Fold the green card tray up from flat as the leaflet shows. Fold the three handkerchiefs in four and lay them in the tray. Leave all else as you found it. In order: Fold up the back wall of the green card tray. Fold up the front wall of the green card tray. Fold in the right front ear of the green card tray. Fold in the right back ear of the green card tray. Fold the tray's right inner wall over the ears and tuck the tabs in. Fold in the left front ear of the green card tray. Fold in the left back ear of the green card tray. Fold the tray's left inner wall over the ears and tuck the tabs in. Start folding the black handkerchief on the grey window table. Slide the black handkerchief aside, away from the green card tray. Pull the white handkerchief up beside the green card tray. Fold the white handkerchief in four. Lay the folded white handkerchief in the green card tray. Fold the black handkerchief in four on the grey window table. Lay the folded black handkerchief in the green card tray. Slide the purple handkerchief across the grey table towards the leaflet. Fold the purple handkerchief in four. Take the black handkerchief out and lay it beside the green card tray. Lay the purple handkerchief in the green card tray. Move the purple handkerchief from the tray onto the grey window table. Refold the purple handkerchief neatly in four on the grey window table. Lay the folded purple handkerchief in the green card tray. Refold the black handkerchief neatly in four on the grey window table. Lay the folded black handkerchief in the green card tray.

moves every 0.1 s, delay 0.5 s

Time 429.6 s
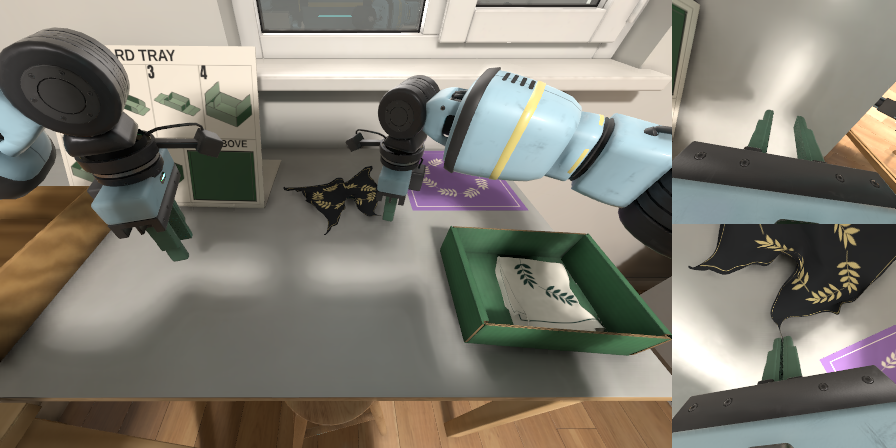C546 R526591342500600500533500595002e585537293 L445574309500600500525500403030e379536273 E500546

R488500480500502501500e500498500
R487500479500503501500
R489499480500503500500
R490500480500503500500
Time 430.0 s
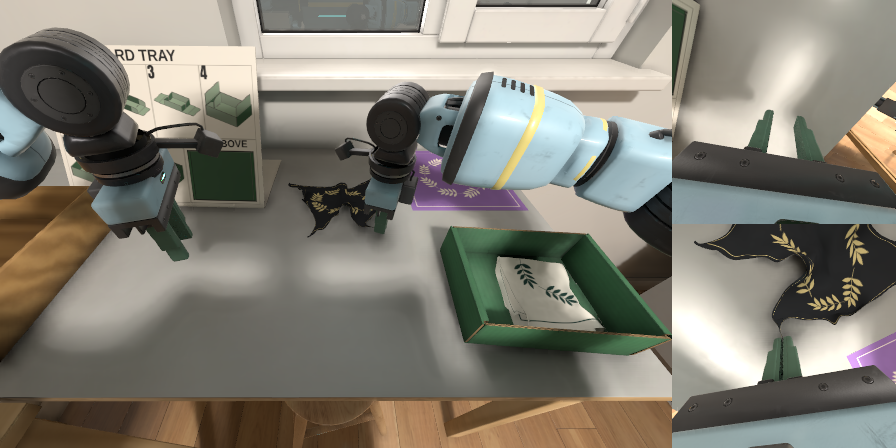C546 R520591333500600500537500593002e586537292 L445574309500600499525500403030e379536273 E500546

R493500479500503500500
R497500478499503500500
R500500477499503500500
R502500476500503500500
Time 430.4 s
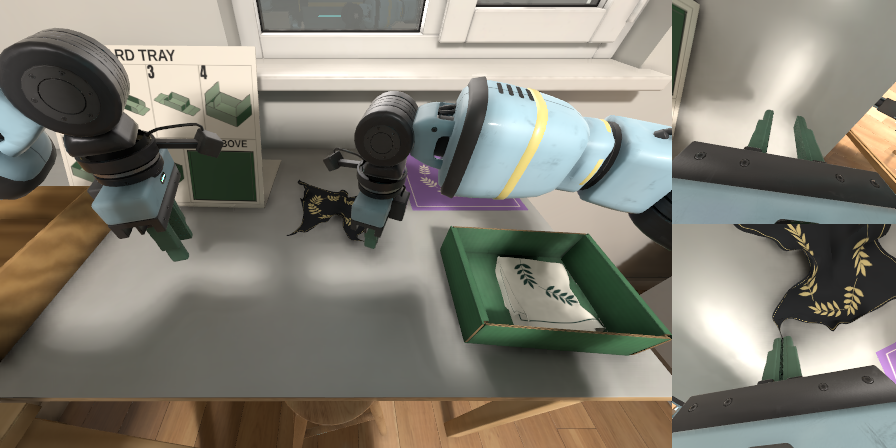C546 R515591324500600500541500591002e585536292 L445574309500600499525500403030e379537273 E500546

R503500476500503500500
R503500477500503500500e508496497
R504500478499503500500
R505500478499503500500
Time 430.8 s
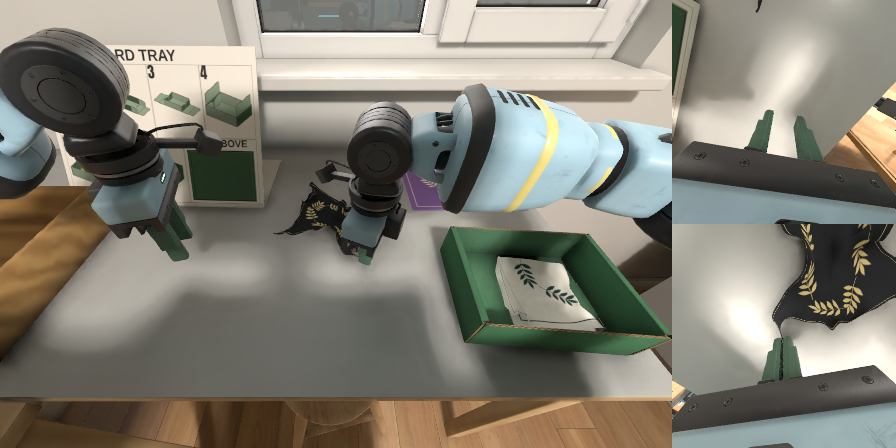C546 R513591315500600500545500589002e586536292 L445574309500600499525500403030e379536273 E500546

R509501479500503500500
R512500481500503500500
R514499483500503500500
R515500483500503500500
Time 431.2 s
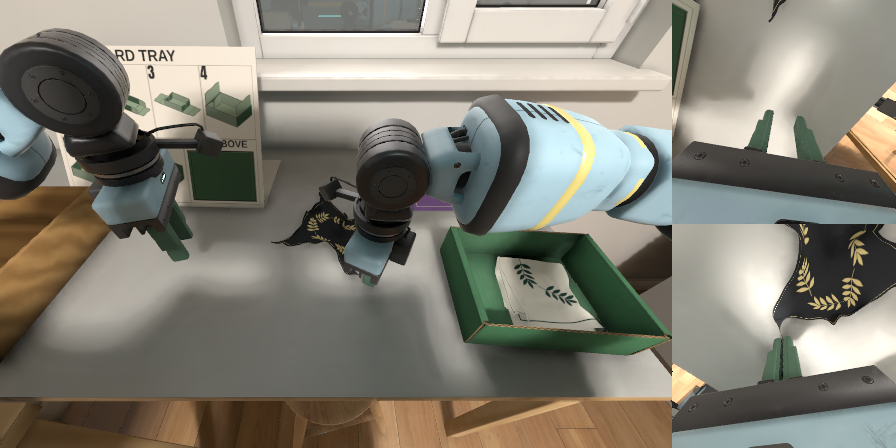C546 R514591304500600500549499587002e589535291 L445574309500600500525500403030e379537273 E500546

R517500483499504500500
R516500484499504500500
R513500487
R509500491500502500500e509498495
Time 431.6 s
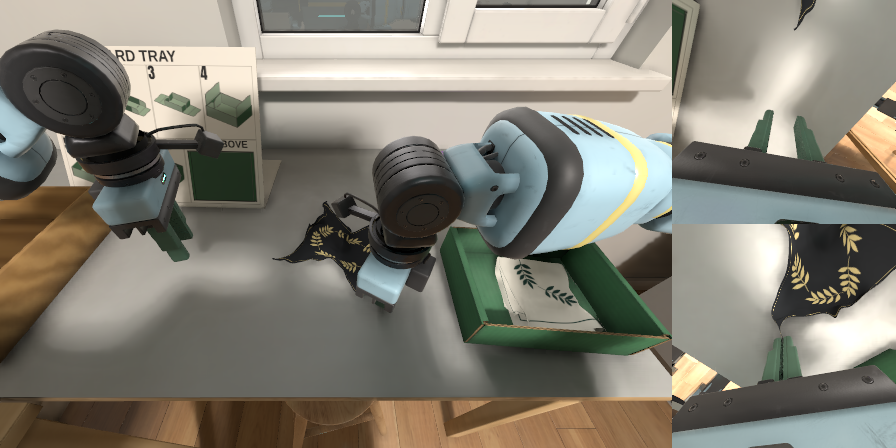C546 R518591296500600500552500585002e594535289 L445575309500600499525500403030e379537273 E500546

R505500495e505496497
hold
hold
hold
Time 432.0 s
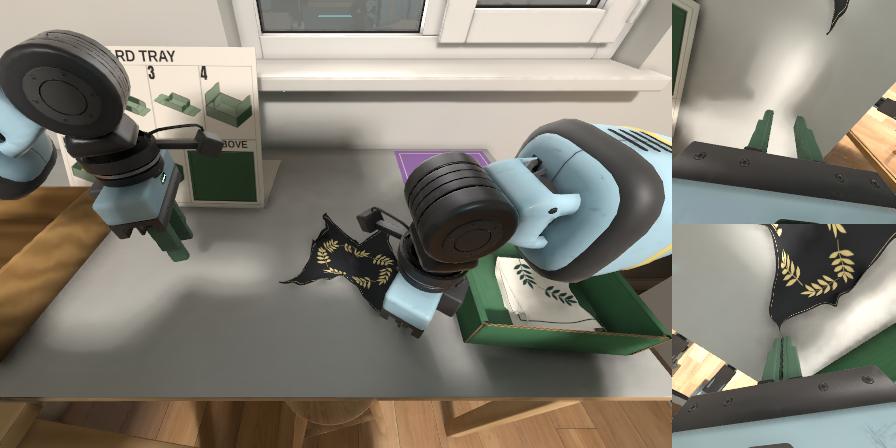C546 R525591288500600500557500582002e601535286 L445574309500600499525500403030e378537273 E500546

L505501504500504500500
L511502508500508500500
L518504512500513500500
L522504515500516500500
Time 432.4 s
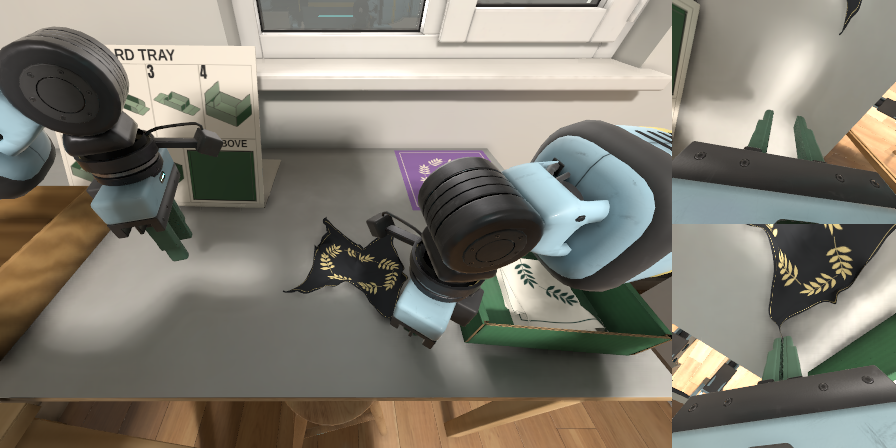C546 R527591286500600500558500582002e604534284 L445574309500600500525500403030e379536273 E500546

L524504517500518500500
L524505518501519500500
L524505517501518500500e523499515
L524505517500518500500e523499514
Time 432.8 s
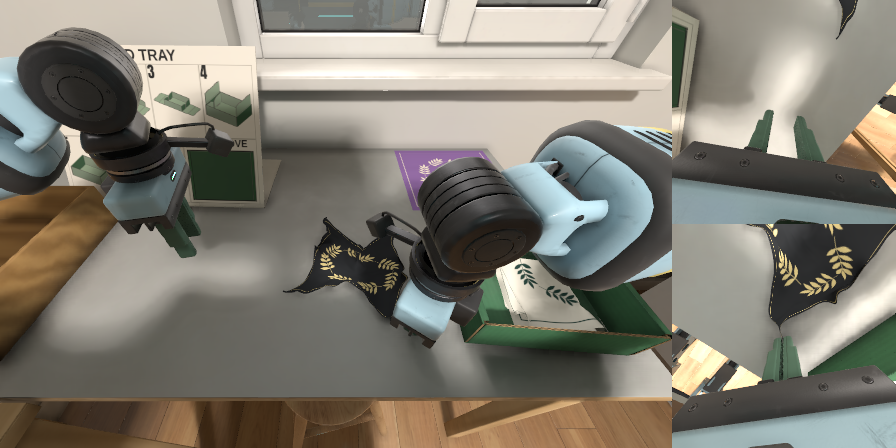C546 R527591286500600500558500582002e604534284 L448575312500600499517499402030e381537275 E500546

L524504517500518500500e525499514
L524504517501518499500e525500513
L524504517501518499500
L524505517500519500500
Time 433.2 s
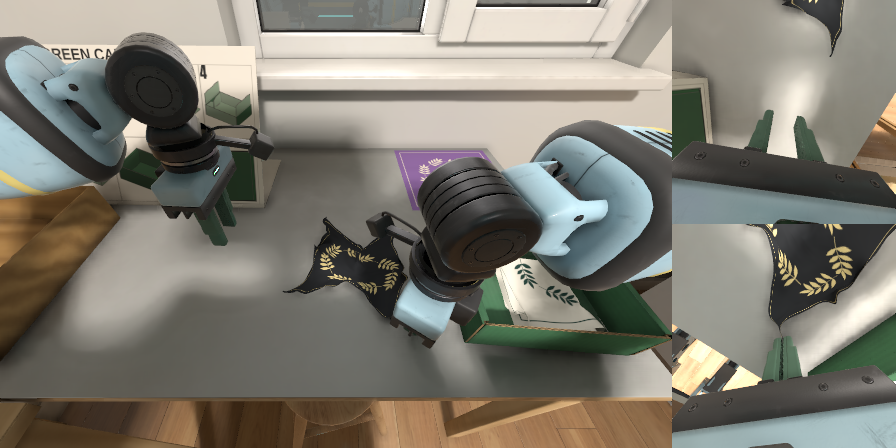C546 R527591286500600500558500582002e604534284 L458577319499600500490500400030e390538283 E500546

L524505518500519500500
L524505517501518500500
L523505516501518500500
L523506516501518500500
